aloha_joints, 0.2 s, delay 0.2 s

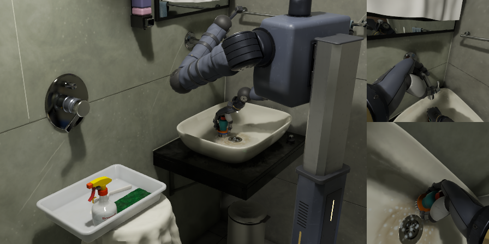R joints 31 26 -52 71 26 -41 24, 590 -165 775, 0 0 -100, 96 28 0, 50, tips 14 15 124, 21 80 125, 4 79 125, -13 73 122, -27 75 109. L joints 58 6 -53 103 20 -74 80, 573 -138 1213, 22 -64 -74, -97 -3 -26, 20, tips 15 -23 124, 16 -72 126, 6 -43 74, -10 -40 66, -22 -39 59. Torso joints 812. Base. Camera -911 1148 1622, 75 -54 -38, -58 -81 0
[1.020, 0.102, -0.922, 1.799, 0.351, -1.288, 1.392, 0.21, 0.015, -0.023, 0.124, 0.016, -0.072, 0.126, 0.006, -0.043, 0.074, -0.010, -0.040, 0.066, -0.022, -0.039, 0.059, 0.535, 0.459, -0.905, 1.237, 0.453, -0.720, 0.426, 0.52, 0.014, 0.015, 0.124, 0.021, 0.080, 0.125, 0.004, 0.079, 0.125, -0.013, 0.073, 0.122, -0.027, 0.075, 0.109, 0.812, 0.000, 0.000, 0.000]

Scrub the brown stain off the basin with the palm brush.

[1.020, 0.102, -0.922, 1.798, 0.351, -1.287, 1.392, 0.20, 0.015, -0.023, 0.124, 0.015, -0.071, 0.126, 0.006, -0.043, 0.074, -0.010, -0.040, 0.066, -0.021, -0.039, 0.059, 0.425, 0.424, -0.891, 1.398, 0.264, -0.818, 0.567, 0.36, 0.016, 0.039, 0.120, 0.021, 0.065, 0.123, 0.005, 0.070, 0.123, -0.013, 0.073, 0.122, -0.027, 0.075, 0.109, 0.811, 0.000, 0.000, 0.000]
